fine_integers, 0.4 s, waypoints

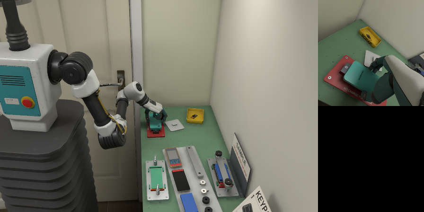R 363 -431 40, 1 -1 -100, 17 -98 1, 55, tips 15 11 124, 24 81 125, 6 81 125, -10 43 56, -22 41 51. Base. Camera -948 -572 986, 83 8 -55, 10 -100 1
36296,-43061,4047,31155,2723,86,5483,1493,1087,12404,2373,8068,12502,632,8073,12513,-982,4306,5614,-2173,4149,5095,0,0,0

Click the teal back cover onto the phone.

36291,-42993,4217,31136,2749,68,5690,1507,901,12418,2386,8310,12522,638,8310,12543,-993,4330,5604,-2111,4068,5144,-2,-4,-2
